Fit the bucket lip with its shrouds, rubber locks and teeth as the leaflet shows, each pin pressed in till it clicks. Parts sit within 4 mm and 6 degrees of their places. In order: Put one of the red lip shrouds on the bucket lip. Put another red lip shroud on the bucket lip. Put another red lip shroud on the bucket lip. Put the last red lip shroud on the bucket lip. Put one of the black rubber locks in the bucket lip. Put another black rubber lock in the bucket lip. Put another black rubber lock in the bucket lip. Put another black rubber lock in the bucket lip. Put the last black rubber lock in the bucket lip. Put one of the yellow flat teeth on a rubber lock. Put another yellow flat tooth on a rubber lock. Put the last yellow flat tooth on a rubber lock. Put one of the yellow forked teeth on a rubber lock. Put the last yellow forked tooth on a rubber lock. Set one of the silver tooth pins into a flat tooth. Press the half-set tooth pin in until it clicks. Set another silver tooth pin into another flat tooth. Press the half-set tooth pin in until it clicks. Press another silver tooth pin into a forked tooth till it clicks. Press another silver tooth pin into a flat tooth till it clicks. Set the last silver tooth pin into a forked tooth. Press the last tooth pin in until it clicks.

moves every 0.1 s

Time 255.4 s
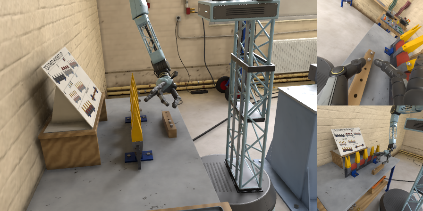C522 R504631584513547413415460466020t500477676i530625657m500521678r470624657e464492680

R500511466500502480500e483515458
R498510465500502480500
R496510465500502480500
R496510466500502481500
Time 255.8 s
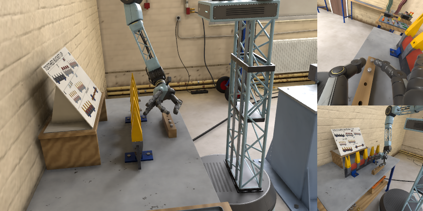C522 R504635570523542412406486468020t500477676i530625657m500521678r470624657e458497662

R497509470501501483500
R498507476501501487500
R498506481501501490500
R498504487501501494500
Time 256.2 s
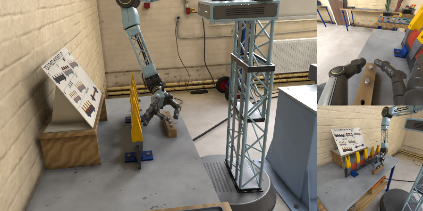C522 R503638560530538413405503469020t500477676i530625657m500521678r470624657e455502647

R499502494
Re501502504
hold
hold
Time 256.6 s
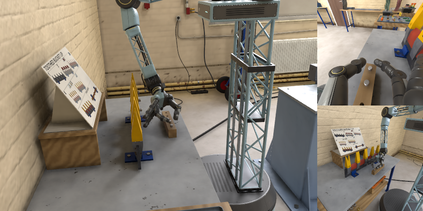C522 R503638560530538413405504469020t500477676i530625657m500521678r470624657e455502647

R500504500
R500509500
R500515501
R500517501
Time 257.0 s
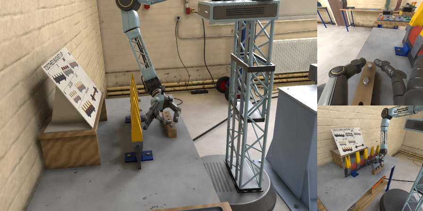C522 R503642560530538413405504469020t500477676i530625657m500521678r470624657e456505646

R501515500
R500511500
R501506500500500500500
hold
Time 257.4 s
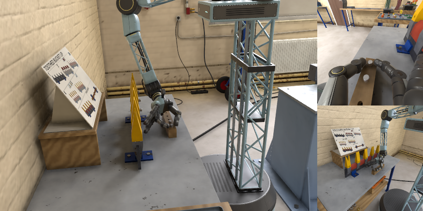C522 R503646560530538413405504469020t500477676i530625657m500521678r470624657e456510645

R500500500
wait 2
Rt500503500m500497500
Rt500504500m500496500
R499500500t500504500m500496500
Rt500504500m500495500
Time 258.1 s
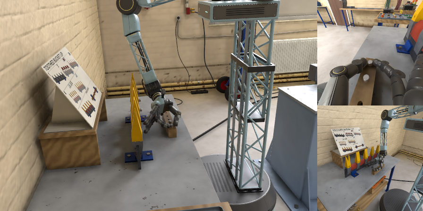C522 R503646560530538413405504469014t500480676i530625657m500517678r470624657e456510645

Rt500504500m500495500
Rt500499500m500499500
Rt500506498i500498502m500490496r500498502
Rt500513494i500495505m500480490r500494505
